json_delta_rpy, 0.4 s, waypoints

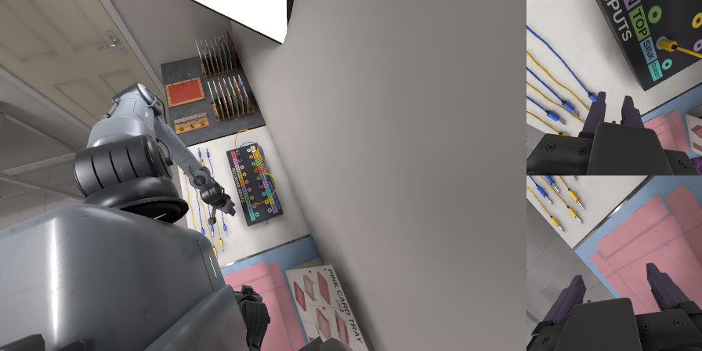R 39 -54 228, -22 17 -96, 78 -57 -28, 94. L 110 267 123, 10 -23 -97, 65 -72 24, 27. Head 64 68. Camera 185 51 994, 16 34 -93, 90 -44 0

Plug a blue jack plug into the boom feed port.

{"right": {"position": {"x": -0.1, "y": 0.0, "z": -0.7}, "rotation": {"roll": 0.0, "pitch": 0.0, "yaw": -0.3}}, "left": {"position": {"x": -31.5, "y": 15.4, "z": -20.0}, "rotation": {"roll": -15.2, "pitch": 20.6, "yaw": 9.2}}, "head": {"pan": -0.5, "tilt": -0.1}}
